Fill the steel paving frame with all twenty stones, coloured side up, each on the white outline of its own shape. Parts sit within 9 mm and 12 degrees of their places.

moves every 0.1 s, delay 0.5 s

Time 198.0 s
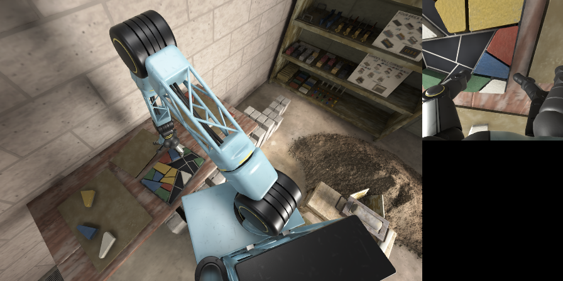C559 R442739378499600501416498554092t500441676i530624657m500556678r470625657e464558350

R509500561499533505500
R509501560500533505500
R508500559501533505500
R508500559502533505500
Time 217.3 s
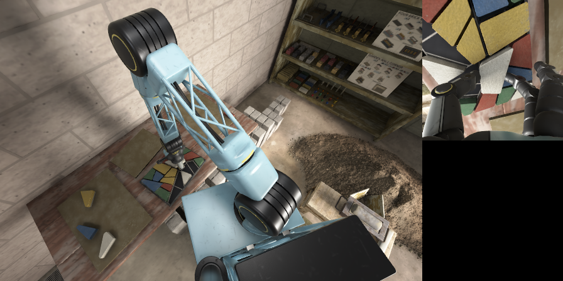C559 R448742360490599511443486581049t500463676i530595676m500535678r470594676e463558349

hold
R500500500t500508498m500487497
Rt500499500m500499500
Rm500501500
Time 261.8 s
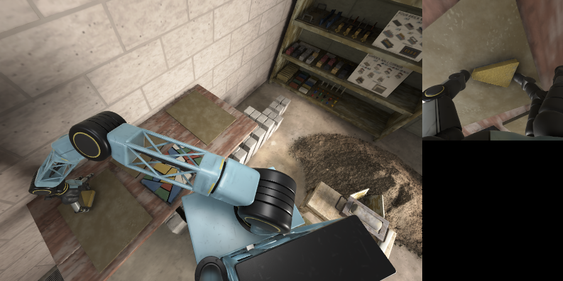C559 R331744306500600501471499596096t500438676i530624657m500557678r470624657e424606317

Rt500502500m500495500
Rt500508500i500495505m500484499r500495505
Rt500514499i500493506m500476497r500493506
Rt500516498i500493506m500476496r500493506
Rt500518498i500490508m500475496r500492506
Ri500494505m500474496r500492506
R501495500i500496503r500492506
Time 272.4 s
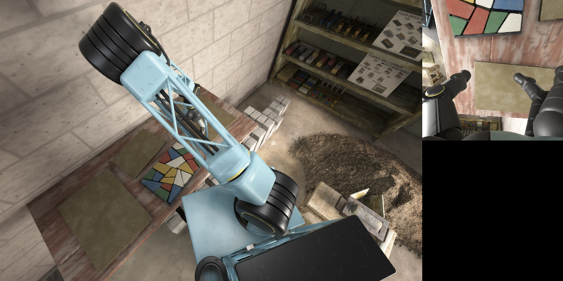C559 R476712405500600500424500565094t500440676i530624657m500557678r470624658e457553335

hold
hold
hold
hold
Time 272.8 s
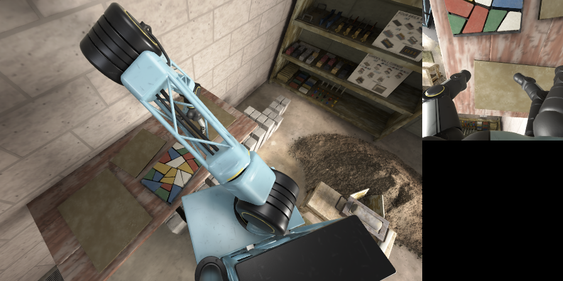C559 R476712405500600500424500565094t500440676i530624657m500557678r470624658e457553336

hold
hold
hold
hold
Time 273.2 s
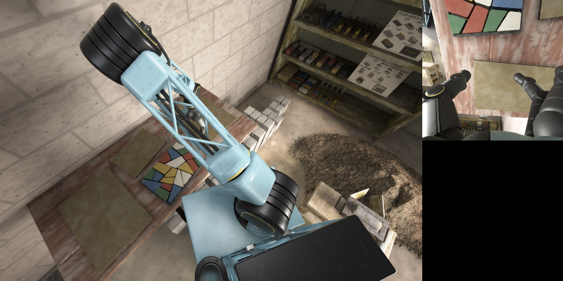C559 R476712405500600500424500565094t500440676i530624657m500557678r470624658e457553336

done
